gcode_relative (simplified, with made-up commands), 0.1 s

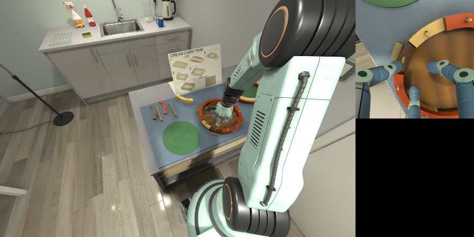R 353 -202 89, 0 1 -100, 66 -75 -1, 45, tips 0 -31 147, 26 15 147, -26 15 147. Base. Head -22 53. Camera 38 182 696, 56 -23 -80, -37 -93 0

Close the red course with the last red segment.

G91 G1 X14.3 Y12.6 Z2.3 A0.0 B0.0 C6.6 S48.9
